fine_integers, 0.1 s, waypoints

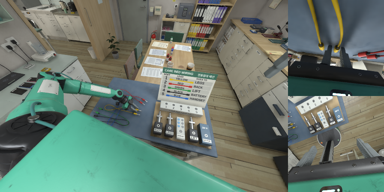R 437 -245 588, 0 0 -100, 0 -100 0, 110. L 480 265 16, 9 -70 -71, 99 12 0, 22. Base. Head 24 52. Camera 123 31 745, 56 25 -79, 41 -91 0
43686,-24509,58805,-31414,2,37,11000,47990,26529,1573,16327,18507,-6786,2222,0,0,0,4200,9073

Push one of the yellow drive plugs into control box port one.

43715,-24494,58765,-31409,4,28,11000,48019,26540,1551,16383,18451,-6770,439,24,-29,5,4180,9073
